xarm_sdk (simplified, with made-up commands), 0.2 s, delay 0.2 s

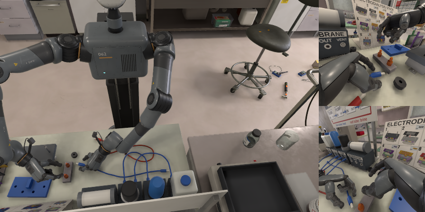R 490 -324 953, -18 65 -74, 97 25 -1, 19, tips 26 20 124, 26 72 125, 6 40 65, -13 38 59. L 429 -230 861, -20 -65 -73, -96 29 1, 19, tips 25 -20 124, 26 -72 125, 6 -40 65, -13 -38 59. Base. Camera 918 36 1937, -61 14 -78, 15 99 6
right.set_servo_cartesian([490.1, -323.7, 953.1, -179.2, -42.7, 104.0])
right.set_gripper_position(170)
right.move_thumb(25.9, 20.4, 124.1)
right.move_index(25.8, 71.9, 124.7)
right.move_middle(5.6, 40.2, 64.6)
right.move_ring(-13.0, 37.7, 59.0)
left.set_servo_cartesian([429.3, -230.1, 860.7, 179.6, -43.1, -106.5])
left.set_gripper_position(170)
left.move_thumb(24.9, -20.3, 123.9)
left.move_index(25.8, -71.9, 124.9)
left.move_middle(5.6, -40.0, 64.9)
left.move_ring(-13.0, -37.6, 58.9)
base.move(0.0, 0.0, 0.0)

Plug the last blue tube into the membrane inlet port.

right.set_servo_cartesian([490.2, -323.8, 953.0, -179.2, -42.7, 104.0])
right.set_gripper_position(169)
right.move_thumb(26.0, 20.5, 124.0)
right.move_index(26.1, 71.5, 125.1)
right.move_middle(5.6, 40.3, 64.5)
right.move_ring(-12.7, 37.7, 58.9)
left.set_servo_cartesian([429.4, -230.0, 860.7, 179.6, -43.1, -106.5])
left.set_gripper_position(0)
left.move_thumb(25.4, -37.3, 124.8)
left.move_index(24.6, -61.9, 125.7)
left.move_middle(5.6, -40.0, 64.8)
left.move_ring(-12.7, -37.6, 59.8)
base.move(-0.1, 0.0, 0.0)
